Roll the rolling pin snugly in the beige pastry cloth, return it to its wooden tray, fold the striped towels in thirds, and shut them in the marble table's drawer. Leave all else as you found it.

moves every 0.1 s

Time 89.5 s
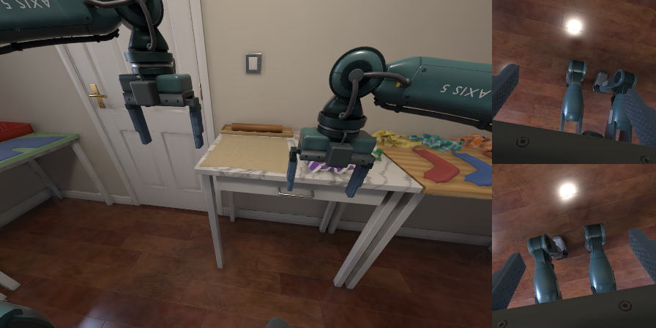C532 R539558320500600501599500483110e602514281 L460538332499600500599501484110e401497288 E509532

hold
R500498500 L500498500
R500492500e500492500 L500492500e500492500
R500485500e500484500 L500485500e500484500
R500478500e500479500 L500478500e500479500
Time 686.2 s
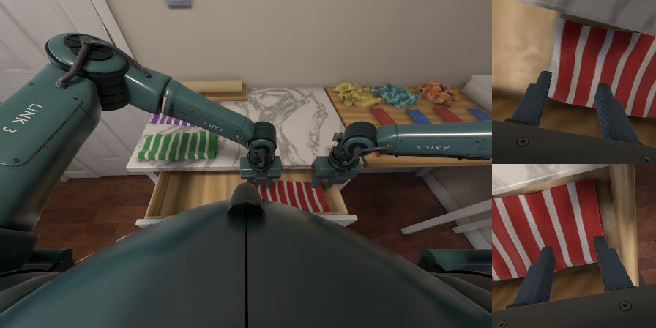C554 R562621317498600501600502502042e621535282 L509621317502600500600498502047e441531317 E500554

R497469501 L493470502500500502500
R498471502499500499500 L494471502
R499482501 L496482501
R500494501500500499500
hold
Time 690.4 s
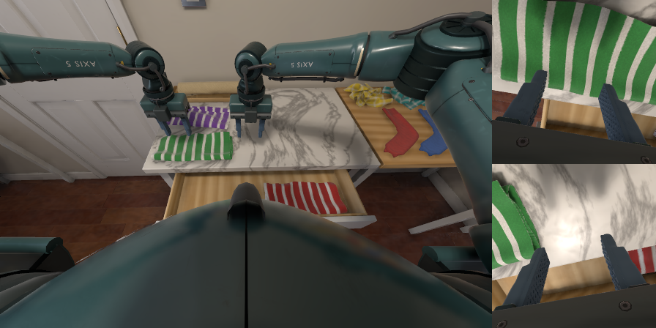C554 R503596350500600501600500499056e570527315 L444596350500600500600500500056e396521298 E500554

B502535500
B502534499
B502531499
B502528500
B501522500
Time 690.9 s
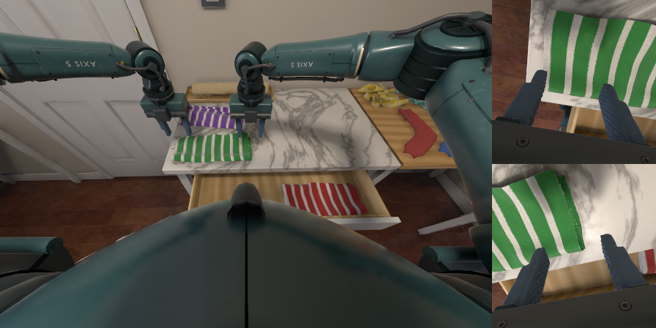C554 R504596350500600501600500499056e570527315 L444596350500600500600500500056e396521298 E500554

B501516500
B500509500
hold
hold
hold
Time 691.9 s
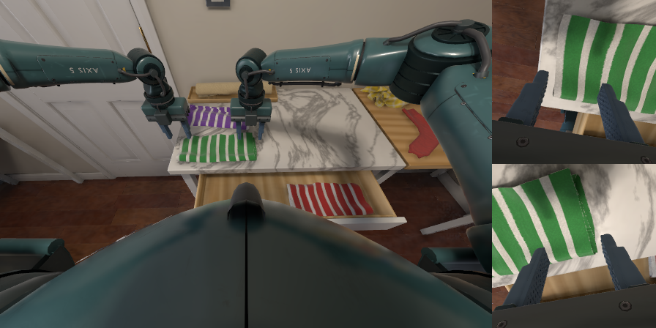C554 R504600351499600500600501500056e568529315 L443600350501600500600499501053e394522298 E500554

R502521505500499502503 L496520501500499498500
R502520505 L496520500500499498500
R501519505499499501500 L496520500500499498500
R500517503500499501500 L498517500500499499500
R500514501 L499514501
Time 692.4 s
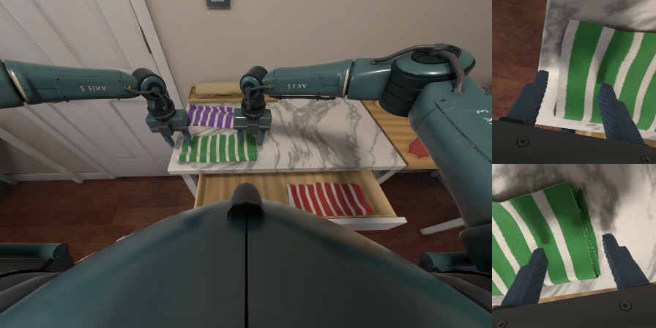C554 R504610353497600500600503502059e568535315 L442610350504600500600496502053e393528298 E500554

R500512500 L500512500
R500512500 L500512500
R500510500 L500510500
R500507500 L500507500
R500505500 L500504500
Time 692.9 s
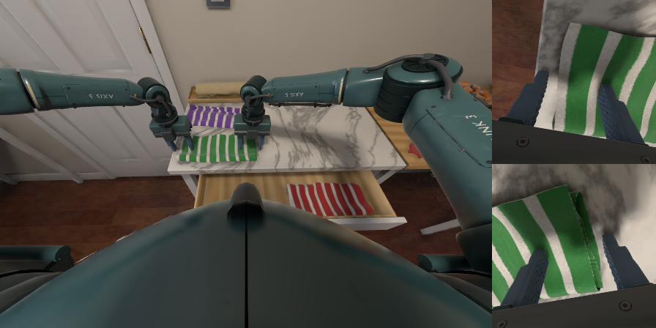C554 R504615353497600500600503502059e567538316 L442615350504600500600496502053e393530299 E500554

R500504500 L500504500
R500503500 L500503500
hold
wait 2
R499503500499500500495 L501502500500500500495
R498503500 L502502500
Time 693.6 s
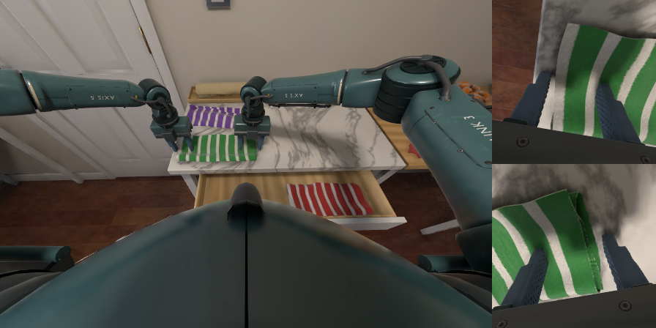C554 R504616353497600500600503502055e567539316 L442616350504600500600496502048e394531300 E500554

R497503500500500501494 L502502500500500499495
R497503500500500501494 L503502500
R497503499 L502502500499500500496
R496503499499499501494 L503502500
R495503499 L502502500500500499496
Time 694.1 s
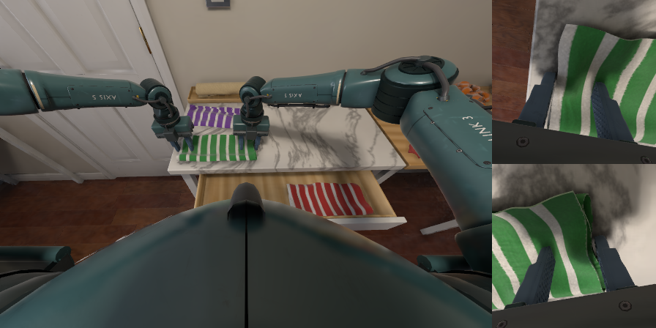C554 R503616353496600500600504502043e567539316 L443616350505600500600496502036e394531300 E500554

R496503500500500501494 L503502500
R495503500 L502502500500500499495
R497503500500500501497 L503503500
hold
hold
hold
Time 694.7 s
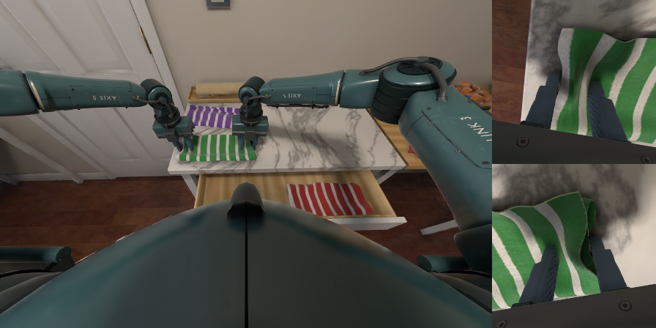C554 R502616353495600501600505502035e566539316 L444616350505600500600494502031e394531300 E500554

R497503499499500501494 L502503500500500499495
R495503499 L503502500
R496503500499500501494 L503502499499500499495
R495503500500499502500 L503503500499500499500
R497503500500499502494 L503503500500500498494
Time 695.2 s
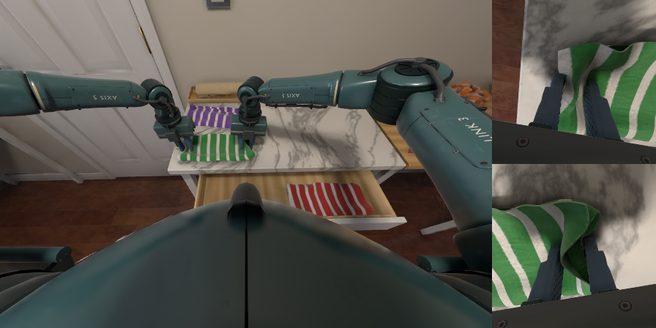C554 R500616353493600500600507502023e566540316 L445616350507600500600493502023e394532300 E500554

R496503499 L503502500
R497503499499500501494 L502502500500500499494
R497502499 L503502500500500499500
R498502500500500501495 L502502500500500499496
R498502500500500501500 L502502500e501499501
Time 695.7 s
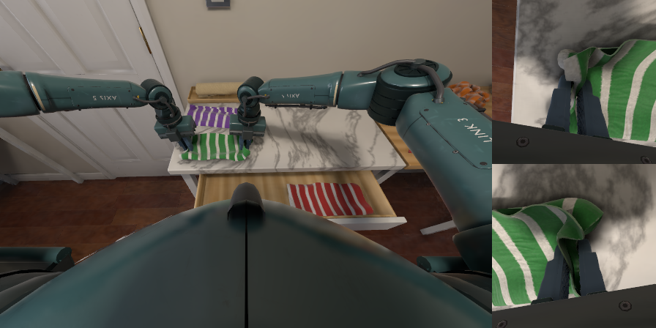C554 R499616353490600500600510502011e566540316 L446616350510600501600490502008e394532300 E500554

R498502500500500501497 L502502500499500499497e502497501
R498502500500500501500
R499502500499500501497 L501502500500500499500
hold
hold
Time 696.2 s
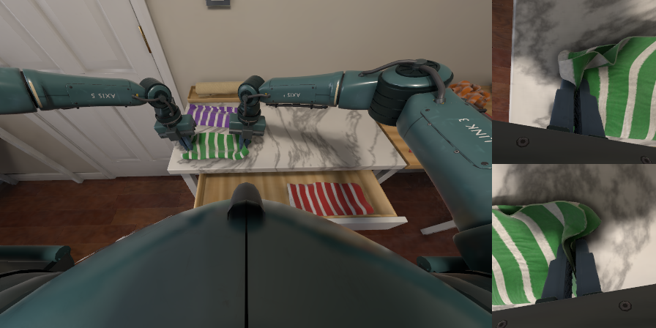C554 R498615353488599500599512502006e566540316 L447615350511599501599489502004e394530300 E500554

L500503499499500500497
R500502499500500500497
hold
L500503499500500500504
hold
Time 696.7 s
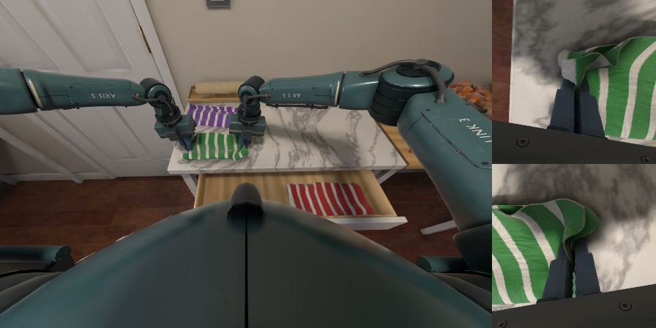C554 R498615353488599500599512502005e566540316 L447615350511599501599489502003e394530300 E500554

hold
R500502500500500499504
hold
hold
R500502500499500500500
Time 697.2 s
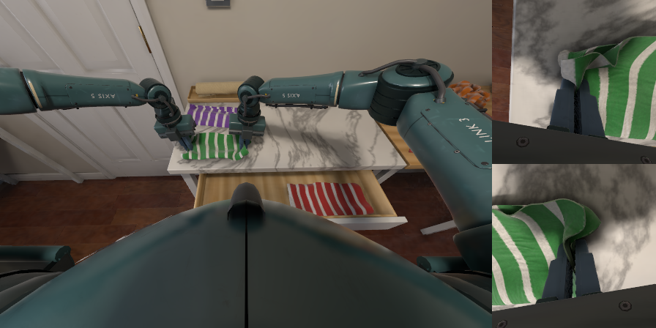C554 R498615353489599500599511502006e566540316 L447615350511599501599489502003e394530300 E500554

hold
hold
R499497499500500500500 L501497500499499499500
R499492499500499501500 L502492500
R499488499500498502500 L502488500500498498500
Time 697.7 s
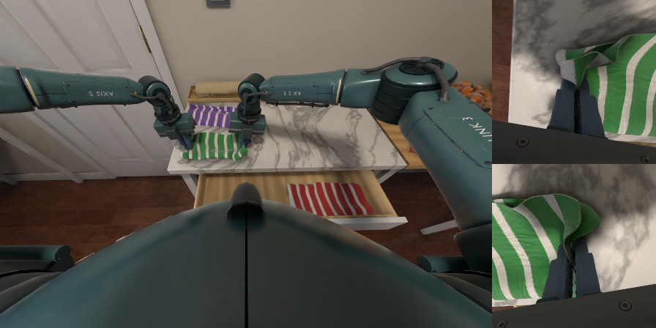C554 R498613353487599500599513503005e567539316 L448613350512599500599488503003e394530299 E500554

R499487499500498502500 L503487499
R500487499 L503486499500499498500
R502487499500500501500e505490500 L504486499
R504486499 L504487499
R504486498 L505487499
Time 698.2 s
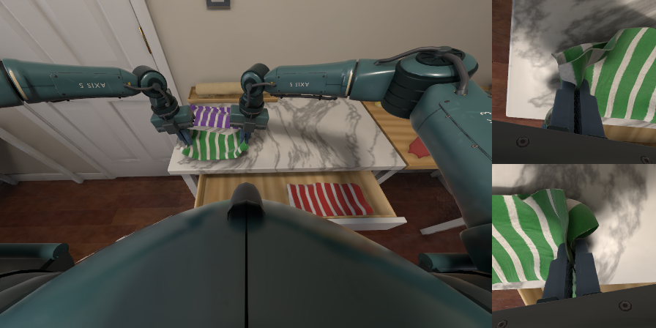C554 R499606352485599500599515505005e569536315 L449607350515599500599485505003e393528298 E500554

R504487497499500501500 L505487499500500499500
R504488498 L504487499
R503492499 L502492499
L501497499
R500500500500501500500
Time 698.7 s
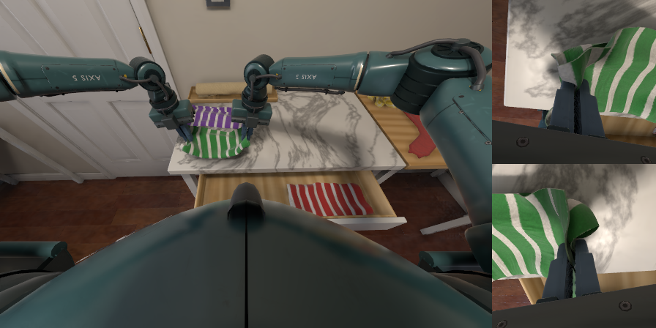C554 R500602351484599499599516504005e572533315 L451602349515599500599485505003e392526298 E500554

hold
hold
hold
R506497494 L505497494500501500500
R511494487500500499500 L511494487
R515492483 L515491483500500501500
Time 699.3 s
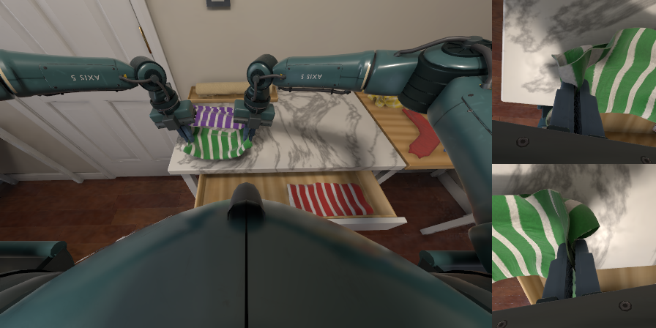C554 R502601349484599499599516503005e575532314 L452601347516599500599484504003e392525297 E500554

R515493482500500499500 L514492483500500501500
R514493482 L513493483
R513494482500500499500 L513495482
R513497480 L514497480
R513499479499500499500 L514498479500500501500
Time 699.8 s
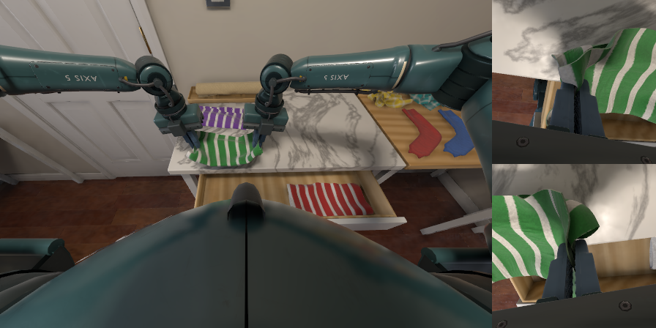C554 R509598339486599500599514504005e585529311 L460598337514599501599486504003e393522297 E500554

R513500478 L513500477
R513501476500501499500 L512501476e504493501
R513502476 L512502476499501500500e505494502
R513502476 L512502476e504496502
R513502477499500499500e514495492 L512502477e503498502
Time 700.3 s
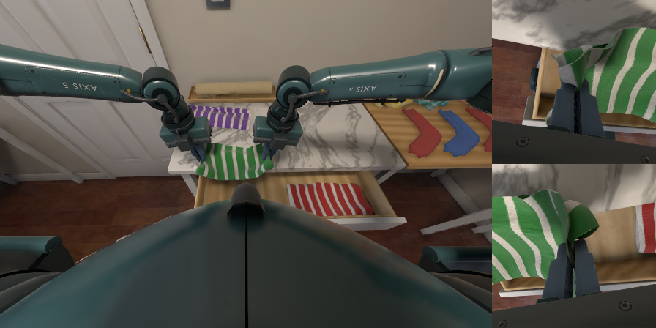C554 R516598327486599500599514503005e594528306 L467598325513599500599487503003e394520298 E500554

R513502477 L512502477500500501500e506498504
R512502478 L511503478
R511505480 L510504480
R508508484500500499500 L508507484
R505511488 L506511488
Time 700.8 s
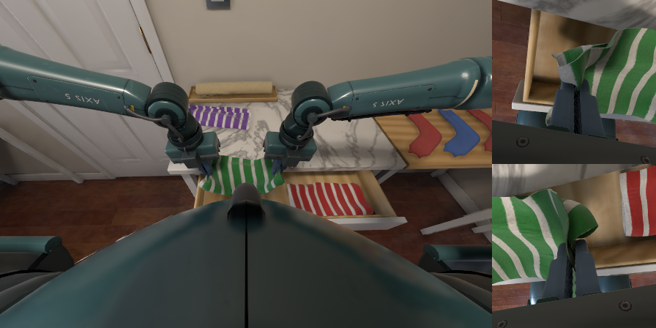C554 R521600317487599500599513503005e600527303 L472599315512599501599488503003e397519300 E500554

R503513491500500499500 L503514491499500501500
R502514492 L502514493
R502515494500500499500 L501515494500500501500
R501515495 L501516495
R501517496500500499500 L501517496
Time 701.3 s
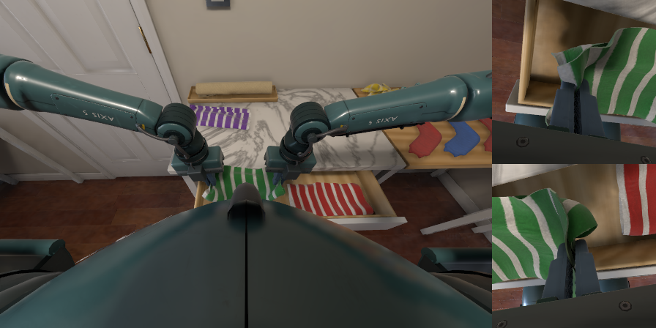C554 R523608312489599500599511503005e600531303 L474608310511599500599489503003e400523303 E500554

R500518498500500499500 L501517498500500501500
R500518499 L500518499
R500518500 L500519500e506507505
R500519500500500499500 L500519500
R500519500 L500518500
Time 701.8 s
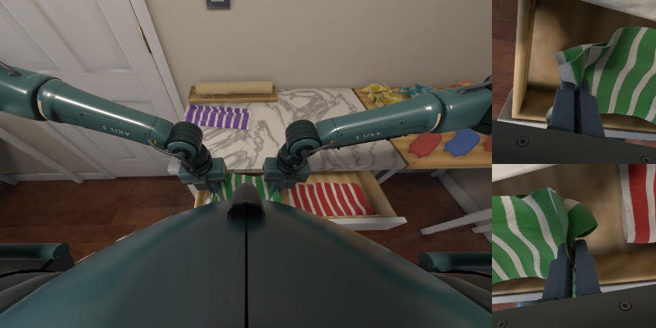C554 R523618311490600500599510503005e598536304 L474618310510600500599490503003e403528305 E500554

R500519500e495507503 L500519500500500501500
R500517501 L500517500
R500511500 L500511500
hold
hold
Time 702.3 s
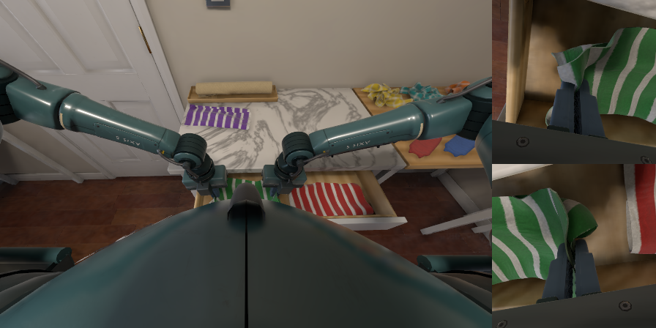C554 R523625311491600500600509503005e596539305 L474624310509600500600491503003e405532307 E500554

hold
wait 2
R500505501 L500505501
R500510502 L500510501
R500513502 L500513501
R501513501 L500513502
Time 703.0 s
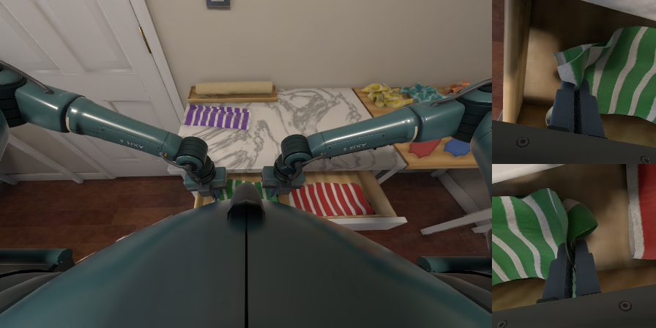C554 R523627312491600500600509503005e596541306 L474627310509600500600491503003e405534307 E500554

R501513501 L500513502
R500512502 L500513501
R500512502 L500512501
R500512501 L499512501
R500511501 L499510501
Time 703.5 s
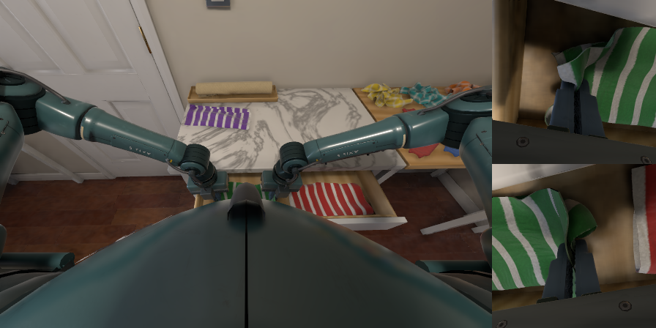C554 R523634313491600500600509503005e594545306 L474634311509600500600491503003e407538308 E500554

R500508500500500499500 L500508500
R501507500 L500507500500499501500
R501507500 L500507501
R501508500500501499500 L500507501
R500507500 L500508500
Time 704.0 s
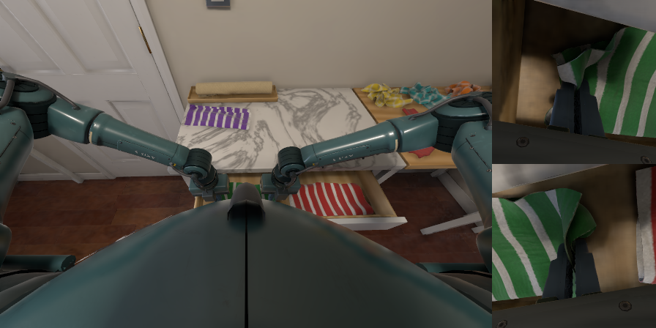C554 R523639313492600500600508503006e593548306 L474638311508600500600492503003e408541309 E500554

R500507500 L499508499500500501500
R500507500 L499507500
L500504500e499506499
R500502500 L500502500
hold
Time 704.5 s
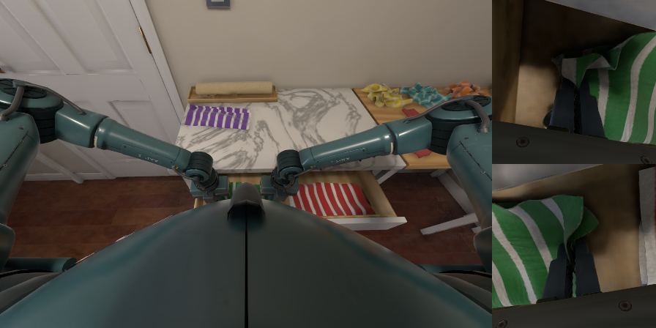C554 R524641313493600500600507502006e593549307 L474641311507600500600493503003e408544309 E500554

hold
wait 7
R502502500500500499510 L499502500500500500510
R503502500500500499514 L498502500
R504502500 L496502500500500501500
R504502500500500499510 L495502500499500502505
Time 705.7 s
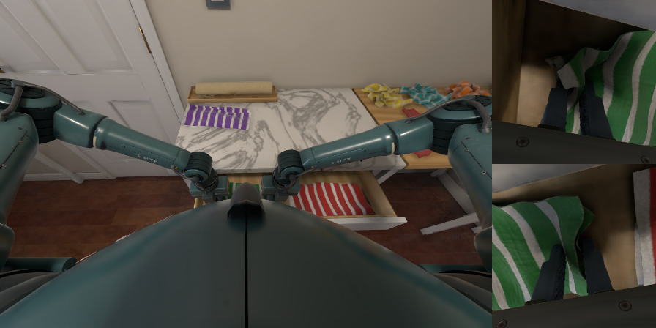C554 R525641313493600500600507503024e593549306 L473641311506600501600494503017e408543308 E500554

R505502500 L496502499
R505502500500500499508 L497503499500500501505
R506502500 L496503499
R506502500499500498507 L495503500499500501506
R507502501 L495503500
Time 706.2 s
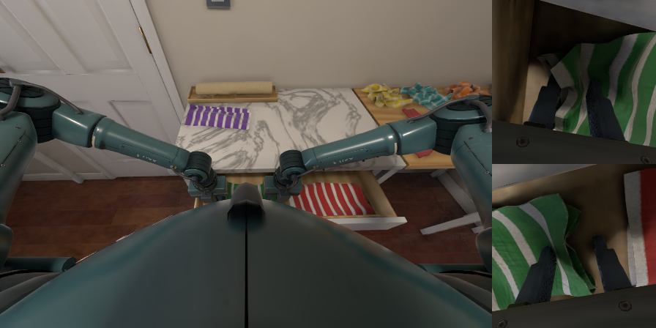C554 R526641313495600500600505503040e594549306 L471641311505600500600495503028e408543308 E500554

R506502501500500498508 L496503500499500501505
R507502501 L496503499500500501500
R506502500 L496503499
hold
R503501500 L498502500
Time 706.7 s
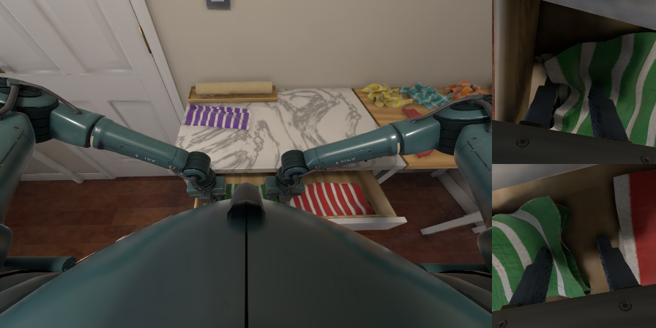C554 R528641313496600501600504503048e595548306 L470641311504600500600496503033e407543308 E500554

R502495500 L498497500
R501489500 L499490500
R500485500 L500485500
R500484500 L501484500
R499484501 L501484500
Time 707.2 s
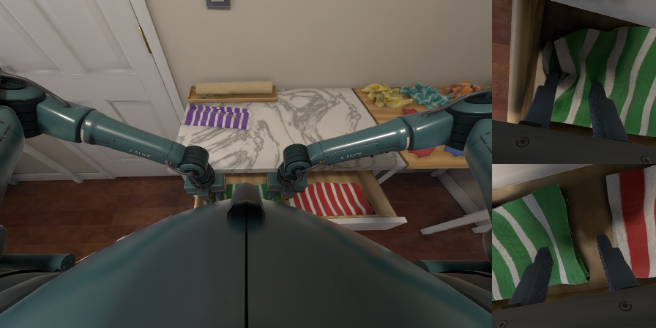C554 R529636313496600500600504503048e596545305 L470636311504600500600496503033e406539307 E500554

R499485500 L501485500
R499491500 L500491499
hold
hold
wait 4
R500501499e499497501
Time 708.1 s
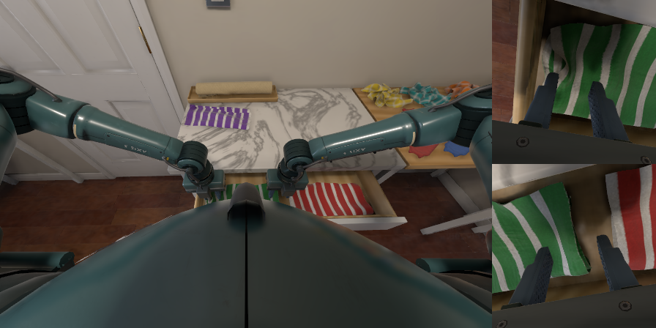C554 R528632313496600500600504503048e597543305 L470632311504600500600496503033e405537307 E500554

hold
hold
hold
R492502500500500500493 L507502501
R485505500500500500485 L514505501
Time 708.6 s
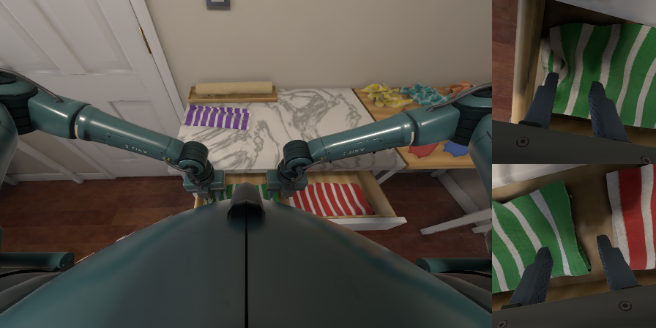C554 R527632313496600500600504503048e595543306 L471632311504600500600496503033e406538308 E500554

R481507500 L516507501
R483507500 L515507500
R489508500500500501500 L510507500500500499500
R496509500 L504508500
R499510500 L500509500
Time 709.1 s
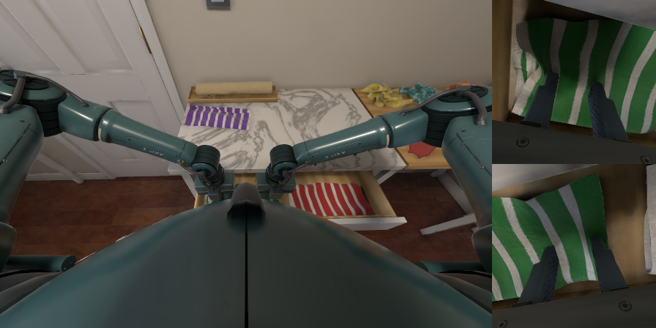C554 R520636313496600500600504503036e589547309 L477636311505600500600495503033e411541310 E500554

R500510501 L499509500
R500511500 L499508500
R500510500 L499508500
R500506500 L497505500
L494502500
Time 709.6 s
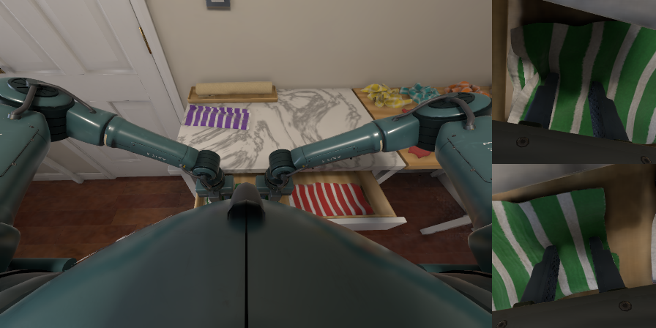C554 R520641313496600500600504503033e588549309 L477640311505600500600495503033e412544310 E500554

L492501501
L492500501
L492500500
L492500500
L492500500
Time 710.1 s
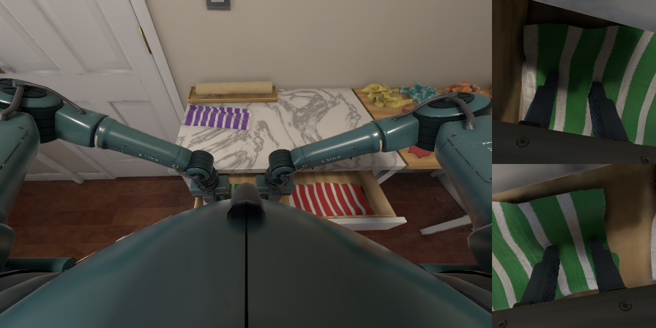C554 R520641313496600500600504503033e588549309 L473640311505600500600495503033e408543309 E500554

L493500500
L495502501
L497504501
R502503500
R504503500
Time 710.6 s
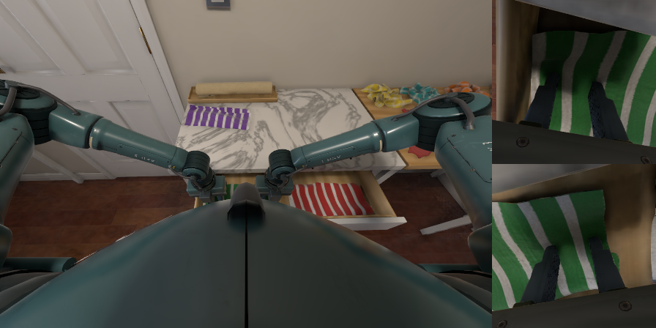C554 R520641313496600501600504503033e588549309 L470641311505600500600495503033e406543308 E500554

R506503500
R507503500
R508503500
R508503500
R508503500
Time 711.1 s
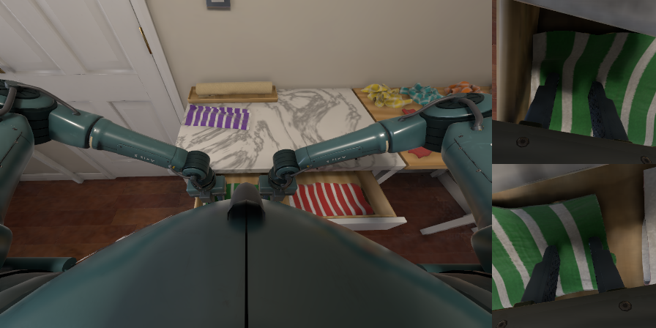C554 R523640313495600501600505503032e591549308 L471641311505600500600495503033e406543308 E500554

R508503500
hold
hold
hold
R504503500 L502502500e505497503
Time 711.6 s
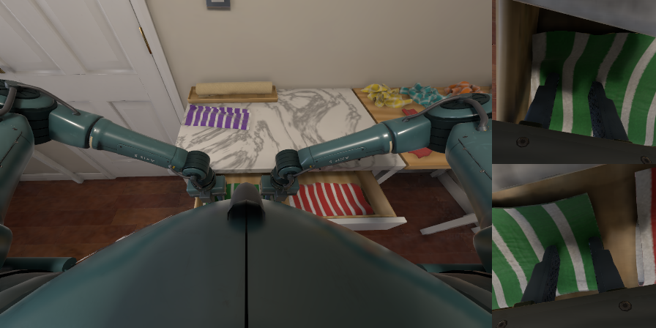C554 R524641313495600500600505503033e592549307 L471641311505600500600495503033e406543308 E500554

R506503500 L504502500e508498504
R507503500 L506502500e506501503
R506503500 L506502500e504502502
Le503503501
hold
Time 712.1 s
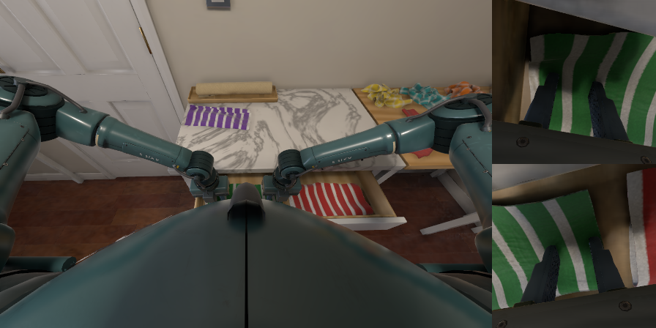C554 R526641313495600500600505503033e593548306 L473641311504600500600496503033e409543309 E500554

hold
hold
R502498500 L501497500
R502493500 L501492499
R500490500 L501489500
R499486500500500500497 L501486500500500500497
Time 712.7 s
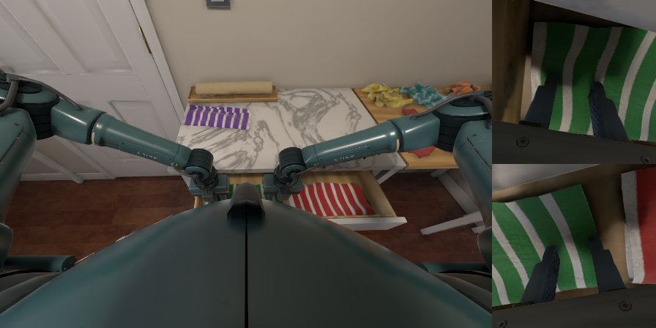C554 R526638313495600500600505503033e594547306 L473638311505600500600495503033e408541309 E500554

R498479501500500499500 L499479501500500501500
R498471503500500499494 L497471502500500501494
R498467502500500498500e499479502 L495466503500500501500
R499466502500500498496e499476502 L495466502500500502497
R498466502 L496467502
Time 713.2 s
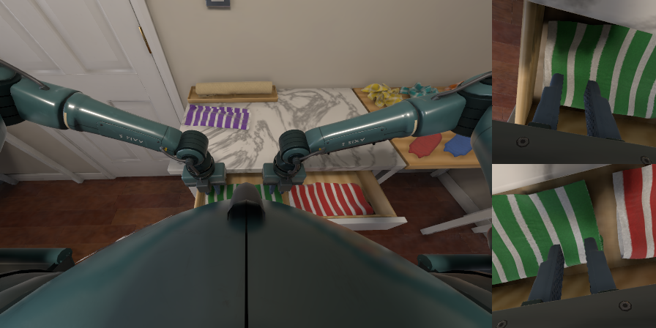C554 R525625314497600501600503503023e594537307 L472625312503600500600497503024e405531307 E500554

R498466503499500499497 L496467503500501502496
R498467502500500498500 L495467502
R498469502500500498500 L496469502
R499481501 L498480501500500501500e498486496
R500493501
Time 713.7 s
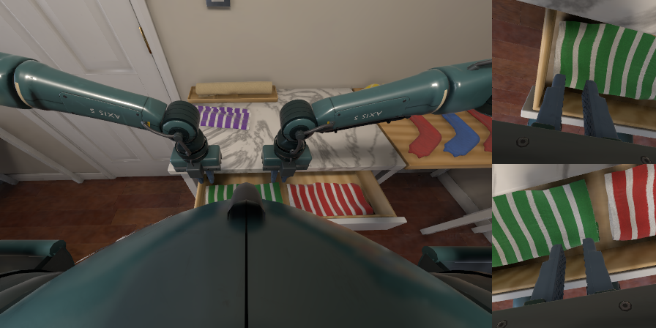C554 R524607315500600500600500503020e595529306 L470607313501600500600499502020e401522304 E500554

L500500500
hold
hold
hold
R494497514502501500496 L494497516501500500496
R488493528505502500492 L488493531503501500492
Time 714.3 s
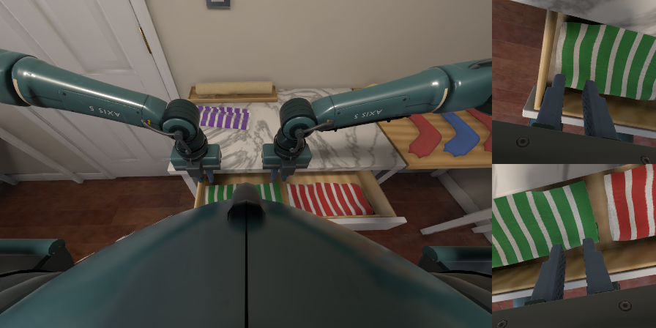C554 R523607317500600501600500502018e594528307 L468607315500600501600500502018e401522303 E500554

R484491535506502500500 L485490539504502500500
R485491535506501500497 L486490538504502500500
R486490535506501500500 L487490538504501500500
R485490535506501501500 L486491538504501500495e499496498
R485491534506501501500 L486491538504501500500
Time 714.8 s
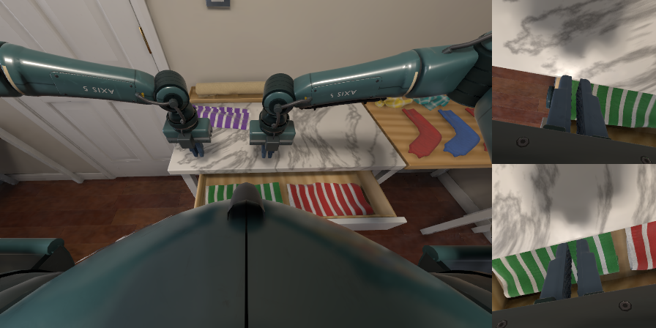C554 R516602335500599511600500499008e585527310 L461602335500600507600500500003e398521301 E500554

R485491534506502500492e481494506 L486491538504502500495
R485492534506502500500 L486492537504502501500
R485494534506501501500 L486494537504501501500
R486499534506501501500 L488498537505501500500
R485502534506501500500 L489502537505501500500
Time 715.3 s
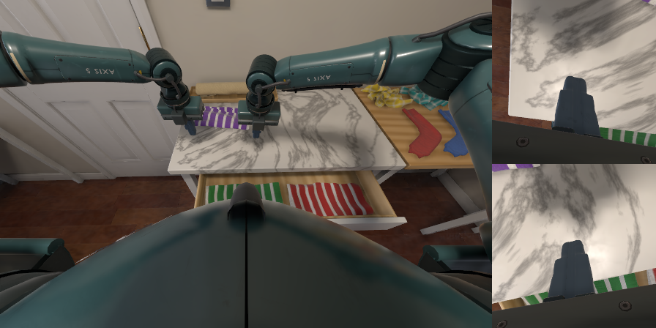C554 R508598353500598522600501497000e575526313 L454598355500599514600500497000e399521302 E500554

R484505533506501500500 L489505536504501500500
R484506533506501501500 L489507536504501500500
R485508533507501501500 L489508536504501500500
R485508533507501501500 L489508536504501500500e513507509
R485507533506501500500 L489508536504501500500
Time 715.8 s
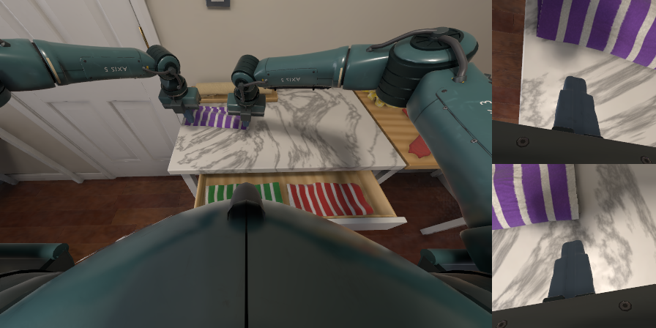C554 R501601369500595531600502495000e562531316 L448601372500598520600501495000e404526306 E500554

R485507532506501500500 L489507536505500501500
R486508530506500501500 L490509534505500501500
R488509527506500501500 L491510530504501500500
R491511522 L494512523
R494513516502500500500 L496513517502500500500
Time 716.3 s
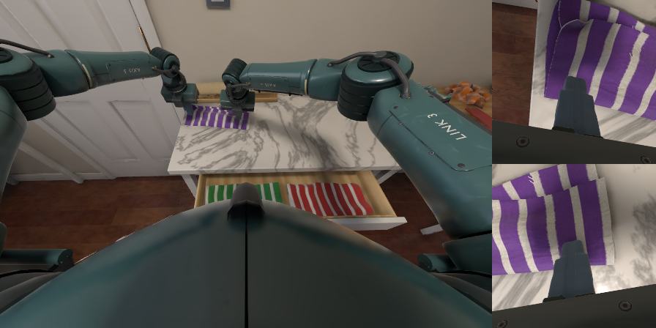C554 R494606386500592540600503494000e549538316 L443606391500596526600501494000e412533311 E500554

R497514510 L499514511
R499513507 L500513507
R500512504 L500512504
R500510502 L500510502500500500500
R500509501 L500509500
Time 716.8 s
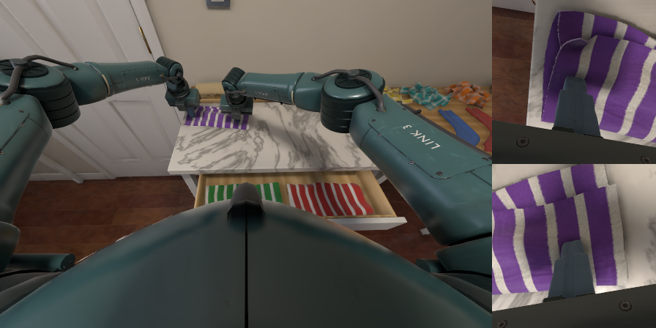C554 R493613389500591541600503494000e544544315 L442613394500596528600502494000e416539312 E500554

R500507501 L500507500
R500504500
L500502500
hold
hold
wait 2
